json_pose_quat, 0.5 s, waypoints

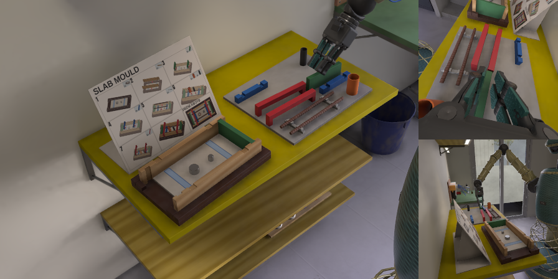R 644 -335 93, 19 67 -72, 96 -28 0, 22. Base. Camera -64 958 1141, 50 -54 -68, -77 -63 -7
{"arm": {"position": [0.644, -0.335, 0.093], "rotation": [0.227, -0.740, -0.557, -0.301], "gripper": 0.022}, "base": [0.000, 0.000, 0.000]}

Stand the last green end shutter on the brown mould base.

{"arm": {"position": [0.645, -0.335, 0.057], "rotation": [0.226, -0.741, -0.558, -0.298], "gripper": 0.000}}
